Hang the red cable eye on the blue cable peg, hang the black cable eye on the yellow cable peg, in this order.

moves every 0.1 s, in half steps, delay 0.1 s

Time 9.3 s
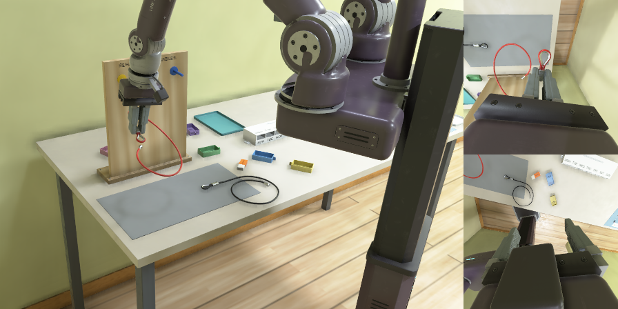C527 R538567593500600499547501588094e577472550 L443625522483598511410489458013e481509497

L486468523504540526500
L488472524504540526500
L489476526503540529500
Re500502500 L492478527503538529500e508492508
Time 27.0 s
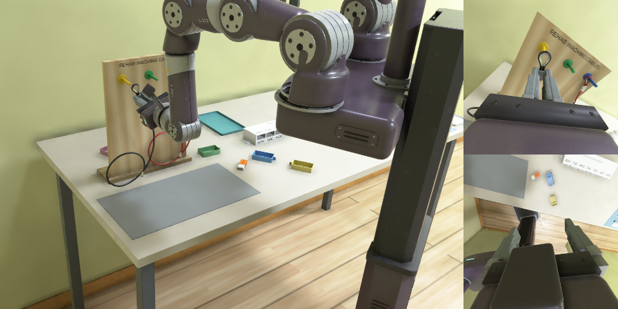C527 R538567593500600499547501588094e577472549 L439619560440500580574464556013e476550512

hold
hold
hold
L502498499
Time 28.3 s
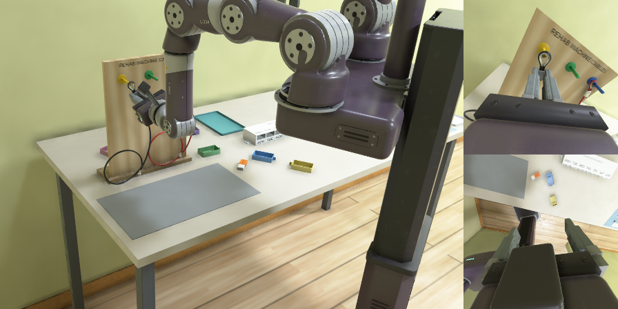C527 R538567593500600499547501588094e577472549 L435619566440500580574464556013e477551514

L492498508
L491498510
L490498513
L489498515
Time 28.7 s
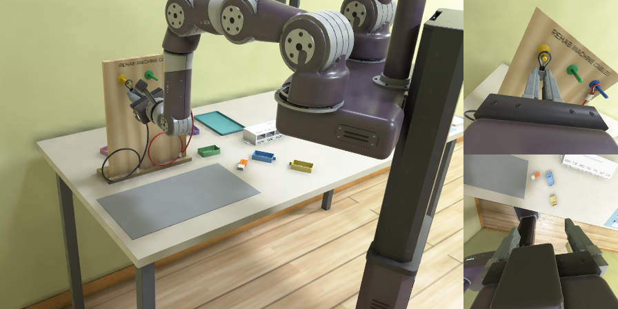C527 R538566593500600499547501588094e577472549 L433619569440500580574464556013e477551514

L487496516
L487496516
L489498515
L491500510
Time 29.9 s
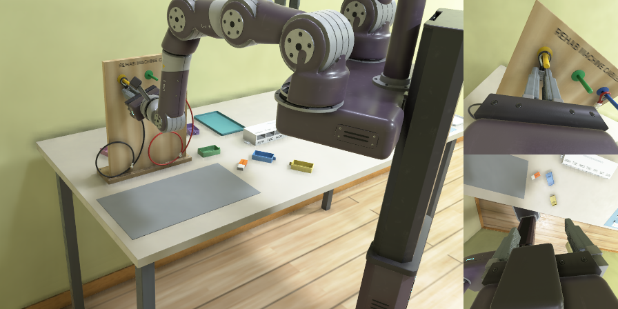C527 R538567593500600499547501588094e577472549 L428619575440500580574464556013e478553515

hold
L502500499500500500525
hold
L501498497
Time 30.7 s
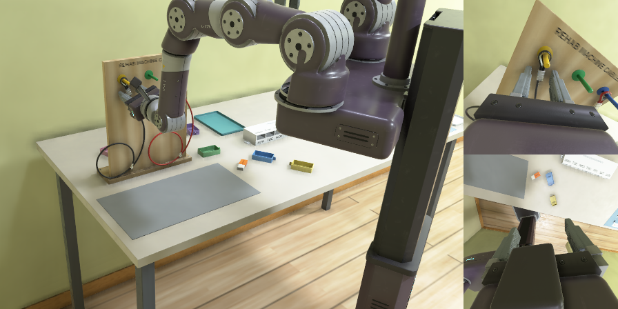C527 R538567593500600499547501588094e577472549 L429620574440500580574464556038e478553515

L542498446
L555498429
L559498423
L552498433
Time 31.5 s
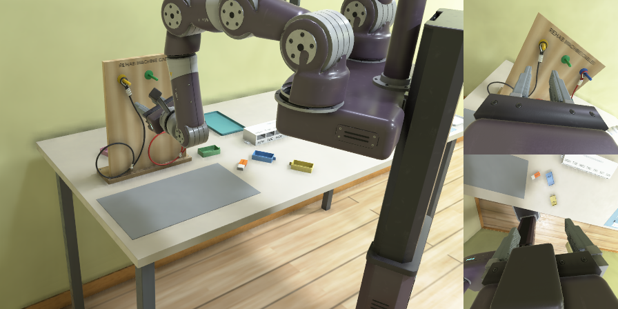C527 R538566593500600499547501588094e577472549 L443619555439500580574464556038e475551511

hold
hold
hold
hold
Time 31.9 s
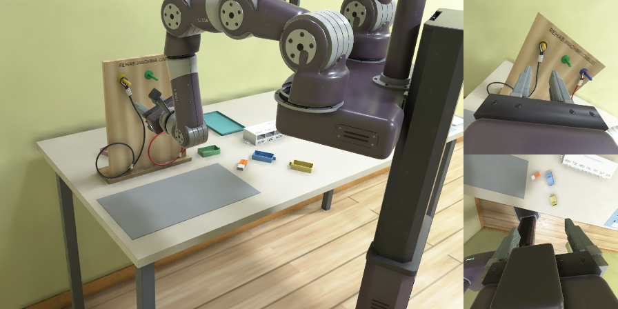C527 R538566593500600499547501588094e577472549 L443619555440500580574464556038e475551511

hold
hold
hold
hold
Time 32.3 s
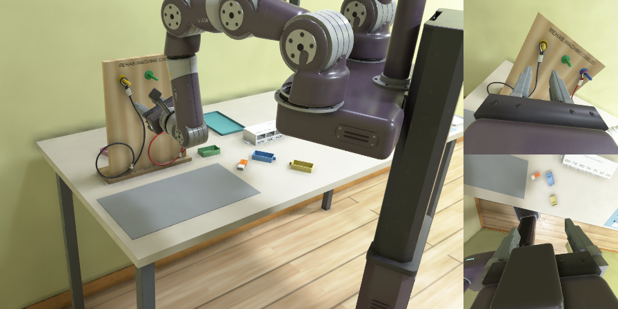C527 R538567593500600499547501588094e577472549 L443619555440500580574464556038e475551511

hold
hold
hold
hold
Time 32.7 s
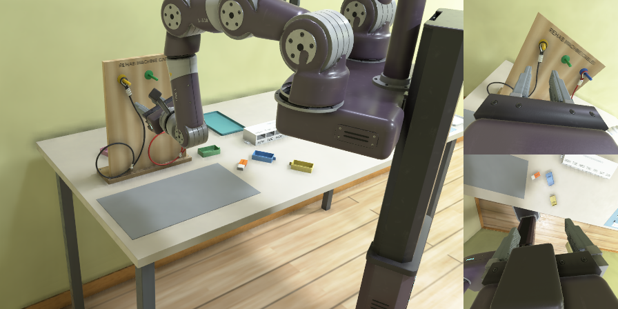C527 R538566593500600499547501588094e577472549 L443619555440500580574464556038e475551511

done
